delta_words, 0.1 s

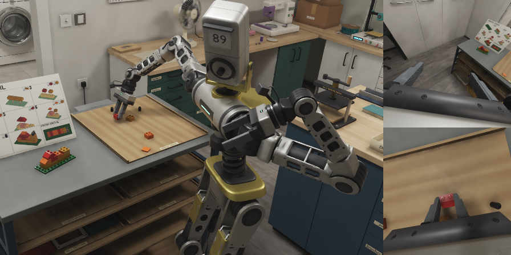R -297 939 1836, -32 91 -28, -66 0 75, 31. L 131 531 955, -85 52 0, 8 13 99, 110. Base. Camera 985, 3 47 88, 100 -7 0

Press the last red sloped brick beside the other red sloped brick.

R left 12 up 28 near 24 ccw 2 close 10 L right 0
